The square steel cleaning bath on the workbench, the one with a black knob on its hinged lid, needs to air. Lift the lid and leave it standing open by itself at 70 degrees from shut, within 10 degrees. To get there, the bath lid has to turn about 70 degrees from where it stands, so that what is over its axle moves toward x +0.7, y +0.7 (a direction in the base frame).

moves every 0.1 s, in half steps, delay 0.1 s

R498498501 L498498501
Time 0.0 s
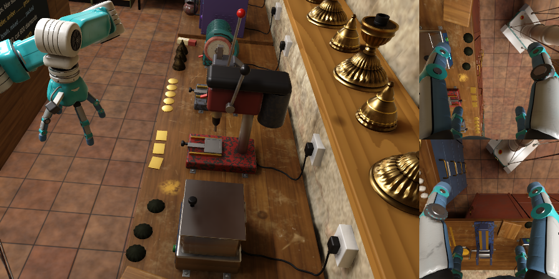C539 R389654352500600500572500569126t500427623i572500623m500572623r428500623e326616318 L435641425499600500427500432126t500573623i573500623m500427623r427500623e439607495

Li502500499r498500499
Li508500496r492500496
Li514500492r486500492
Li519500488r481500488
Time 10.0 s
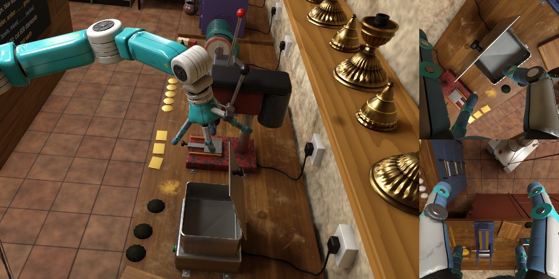C539 R389654352500600500572500569126t500427623i572500623m500572623r428500623e326616318 L516656437529596499497500400054t500534623i595500610m500467623r404500609e445615484

hold
hold
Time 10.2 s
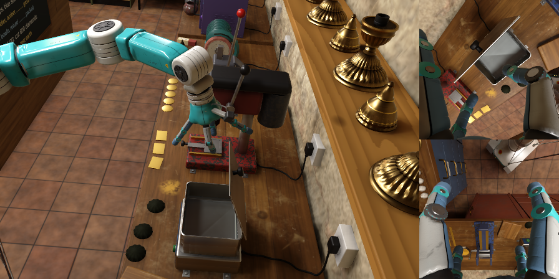C539 R389654352500600500572500569126t500427623i572500623m500572623r428500623e326616318 L517656437529596499497500400054t500534623i595500610m500467623r404500609e445615484

hold
hold
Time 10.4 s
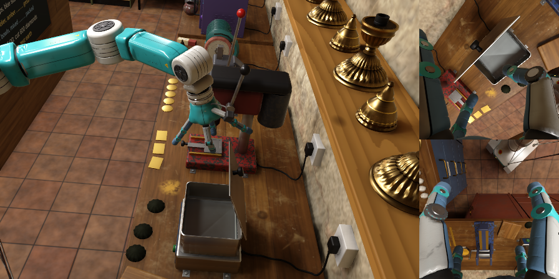C539 R389654352500600500572500569126t500427623i572500623m500572623r428500623e326616318 L516656437529596499497500400054t500534623i595500610m500467623r404500609e445615484

hold
hold
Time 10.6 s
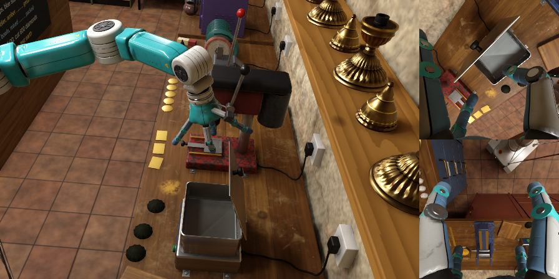C539 R389654352500600500572500569126t500427623i572500623m500572623r428500623e326616318 L516656437529596499496500400054t500534623i595500610m500467623r404500609e445615484

hold
hold
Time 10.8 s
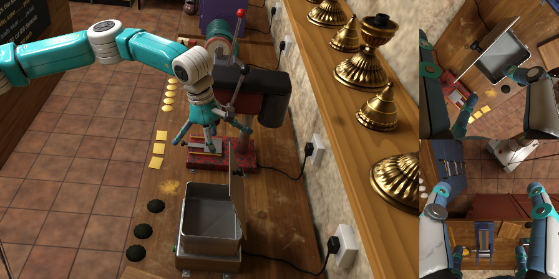C539 R389654352500600500572500569126t500427623i572500623m500572623r428500623e326616318 L516656437529596499496500400054t500534623i595500610m500467623r404500609e445615483

hold
hold
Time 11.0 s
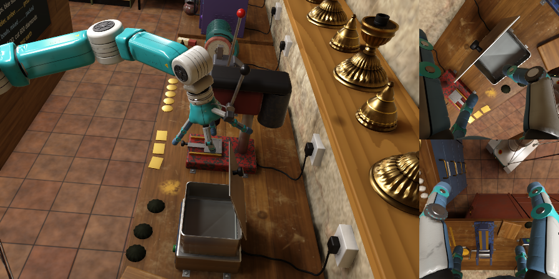C539 R389654352500600500572500569126t500427623i572500623m500572623r428500623e326616318 L516656437529596499496500400054t500534623i595500610m500467623r404500609e445615483

hold
hold
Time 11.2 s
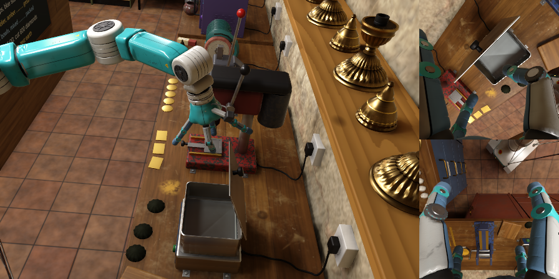C539 R389654352500600500572500569126t500427623i572500623m500572623r428500623e326616318 L516656437529596499496500400054t500534623i595500610m500467623r404500609e445615483

hold
hold
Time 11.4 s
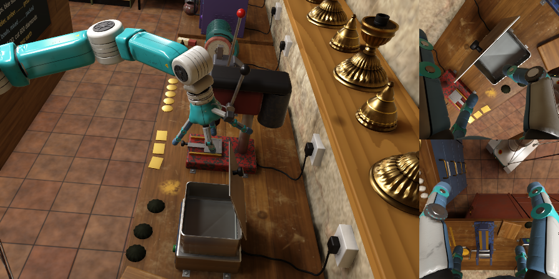C539 R389654352500600500572500569126t500427623i572500623m500572623r428500623e326616318 L516656437529596499496500400054t500534623i595500610m500467623r404500609e445615483

done
